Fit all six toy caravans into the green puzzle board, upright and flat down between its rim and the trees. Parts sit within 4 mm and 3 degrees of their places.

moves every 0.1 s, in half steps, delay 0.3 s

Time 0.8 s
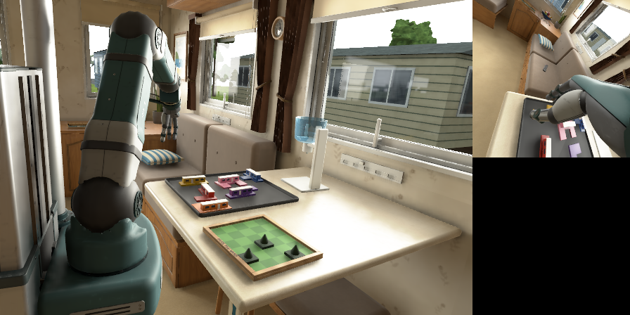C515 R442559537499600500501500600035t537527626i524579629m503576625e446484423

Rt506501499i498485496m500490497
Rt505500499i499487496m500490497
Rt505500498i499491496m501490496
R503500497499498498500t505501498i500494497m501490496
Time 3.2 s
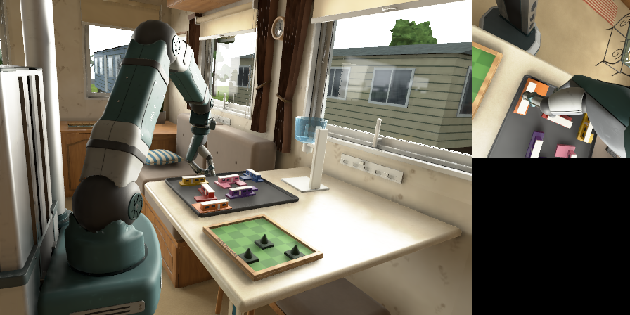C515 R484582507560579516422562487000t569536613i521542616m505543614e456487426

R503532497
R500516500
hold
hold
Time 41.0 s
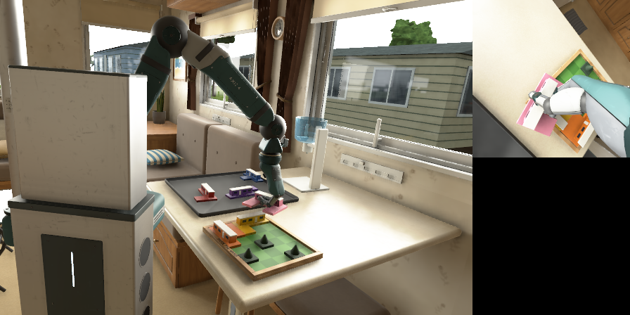C515 R527591476468580550544560433000t560546613i521542617m505543614e458479456

R509518470500514500500
R504516486
R501512496
hold
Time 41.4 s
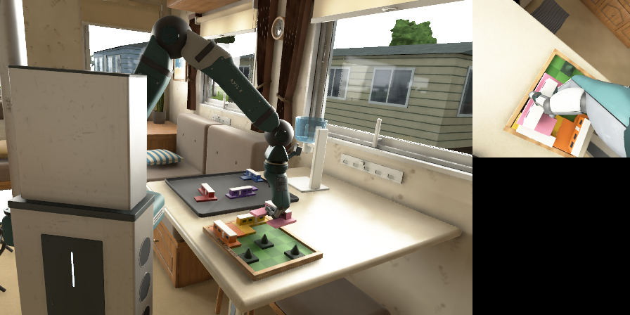C515 R531593463479580556528560425000t560546613i521542617m505543614e460480451

hold
hold
hold
hold
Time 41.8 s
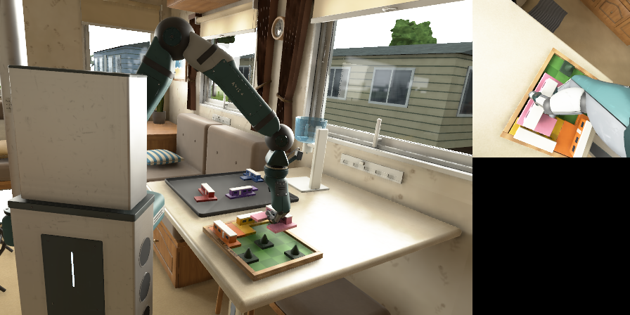C515 R531595462480580557527560425000t560546614i521542617m505543614e461481451

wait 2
R502504499
R502512499
R502520499
R500526500
R499524498
R500518500
R500510500
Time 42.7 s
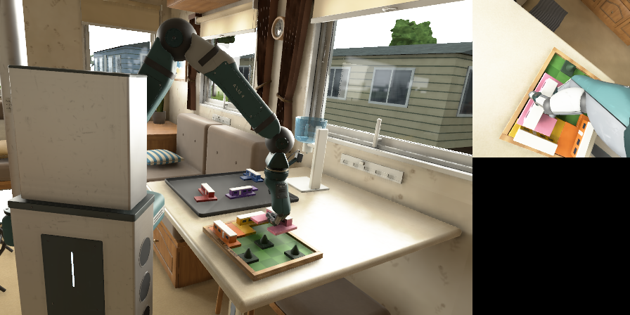C515 R532597462480580557527560425000t560546614i521542617m505543614e463481451

R500508500
R500508500
R500508500
R500508500
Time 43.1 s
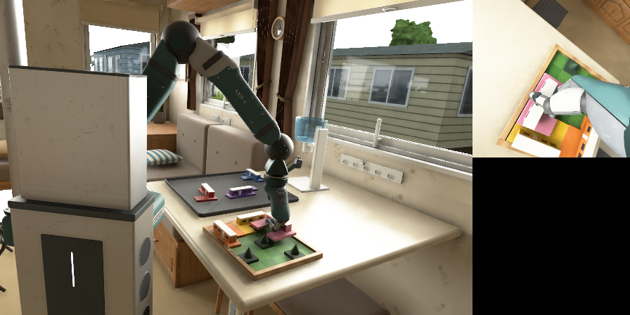C515 R532601462480580557527560425000t560546614i521542617m505543614e465483451

R500508500
R503506501500502500500
R504504501
R504502501
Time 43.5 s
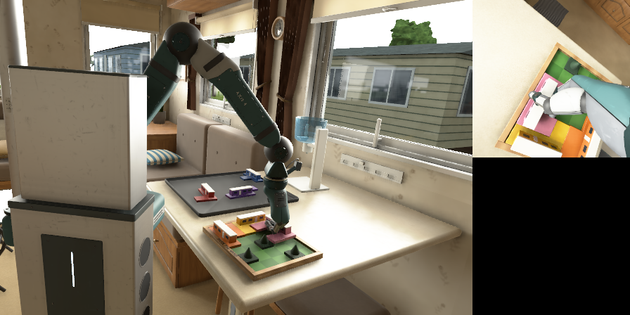C515 R532603462480580557527560425000t560546614i521542617m505543614e466483451

R502502499
R500504500
hold
hold
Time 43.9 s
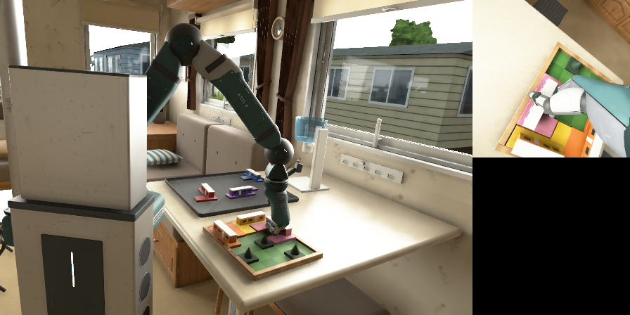C515 R532604462481580557526560425000t560546614i521542616m505543614e468484451

hold
R500500500
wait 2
Rt504495500
Rt504495499
Rt505495499
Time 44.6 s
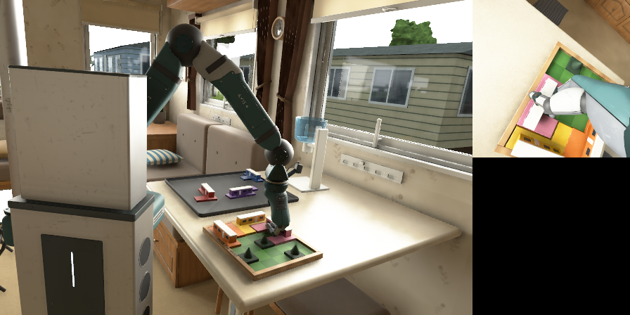C515 R532605462481580557526560425000t560546614i521541616m505543614e468484451

Rt504496499
Rt504495499
Rt504497499
Rt504498498
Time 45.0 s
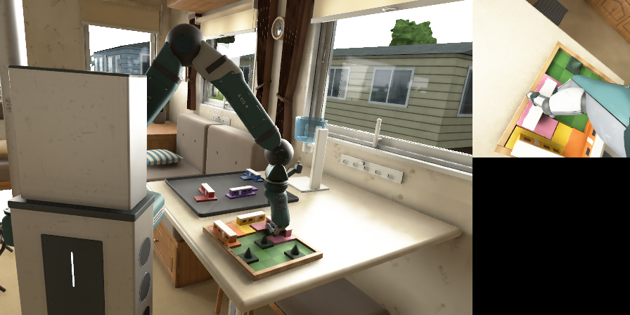C515 R532605462481580557526560425000t564542613i521541616m505543614e468484451

Rt504500498
Rt504501498
Rt504501498
Rt503501498
